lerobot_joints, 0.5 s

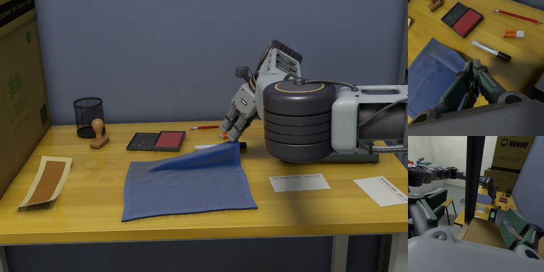R joints 66 38 -47 100 -44 65 -42, 514 20 365, -24 96 -17, 96 21 -17, 112. L joints 58 86 -61 95 -124 69 65, 589 678 94, 39 43 -81, 76 -65 2, 2. Torso joints 195. Camera -630 744 580, 92 0 -38, -1 -100 -3
{"right_j1.pos": 66.1, "right_j2.pos": 38.1, "right_j3.pos": -47.4, "right_j4.pos": 99.6, "right_j5.pos": -44.2, "right_j6.pos": 64.6, "right_j7.pos": -41.7, "right_grip.pos": 100, "left_j1.pos": 58.0, "left_j2.pos": 85.6, "left_j3.pos": -60.8, "left_j4.pos": 94.8, "left_j5.pos": -124.0, "left_j6.pos": 68.9, "left_j7.pos": 64.7, "left_grip.pos": 2, "t1.pos": 194.9}

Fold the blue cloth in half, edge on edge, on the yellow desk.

{"right_j1.pos": 66.1, "right_j2.pos": 38.1, "right_j3.pos": -47.5, "right_j4.pos": 99.5, "right_j5.pos": -44.3, "right_j6.pos": 64.6, "right_j7.pos": -41.7, "right_grip.pos": 100, "left_j1.pos": 58.7, "left_j2.pos": 97.5, "left_j3.pos": -58.3, "left_j4.pos": 109.2, "left_j5.pos": -118.9, "left_j6.pos": 80.3, "left_j7.pos": 78.5, "left_grip.pos": 0, "t1.pos": 194.9}
